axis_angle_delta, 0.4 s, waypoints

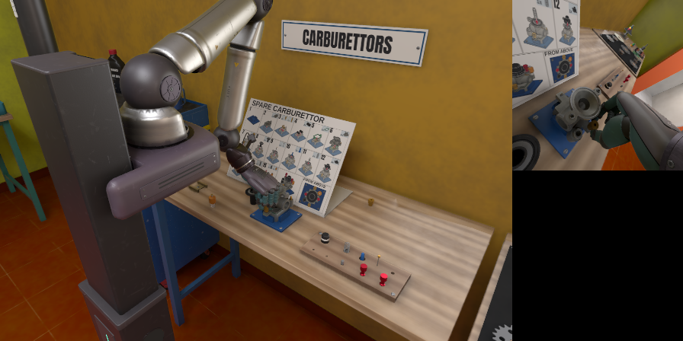R 341 -55 65, 0 0 -100, 26 -97 0, 4, tips 11 32 125, 20 57 126, 7 45 70, -10 42 62, -21 41 55. Base. Camera -316 -592 657, 66 58 -48, 65 -76 -2

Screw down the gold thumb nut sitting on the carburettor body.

position: 0.1 0.1 0.1; rotation: 0.89 -0.40 -0.23 0.4; gripper: 0.7; thumb: 0.6 -0.4 0.0; index: -0.4 0.4 0.0; middle: 0.0 0.0 -0.1; ring: 0.0 0.0 -0.1; little: 0.0 0.0 0.0
base: 0.0 0.0 0.0
